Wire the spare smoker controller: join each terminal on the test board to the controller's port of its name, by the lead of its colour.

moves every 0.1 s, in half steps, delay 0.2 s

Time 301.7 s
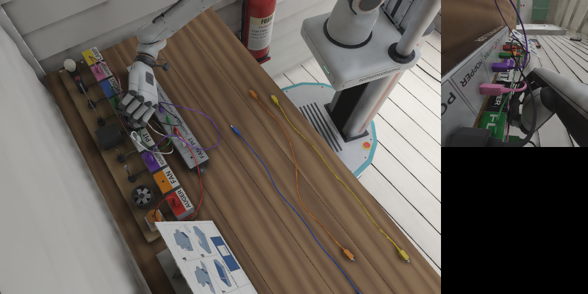C562 R416757414435554446551479417006t523548654i525587656m509563601r486557591l470556580e524670487

R513494510t502492501i499502500m500499502r500500502
R521488515498500499500i500499500m500499502l500500502
R535470519499506497500r500500501l500500502
R544454520499512494500t501500500m500500501
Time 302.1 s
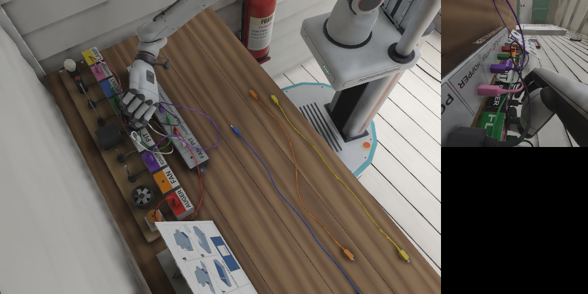C562 R419755416435554446551478417017t525538655i524591656m509562605r486557593l469556582e525667488

R546450509498522492500t500503500l501500502
R542458497497530489500t499504500l501499501
R543470487498532487500l501499501
R548478487498534487500t499502500
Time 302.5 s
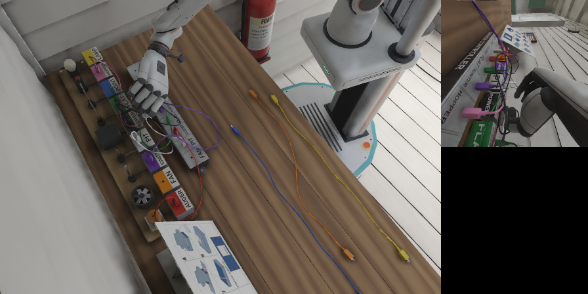C562 R428746418430557458533473409014t525541655i525591657m509562605r486557594l470556584e535648488

R552484487500534488500
R554488489500534488500
R554490489498534487500
R554492489498534487500
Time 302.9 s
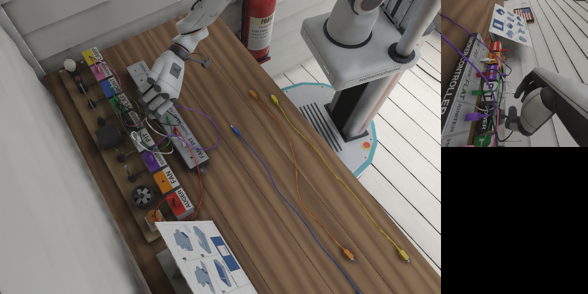C562 R438743416427563474508471405013t524542655i525591657m509562605r486557594l470555584e548635483

R555494487498534487500
R553494486500534488500
R551494486500534488500
R551494489500534488500
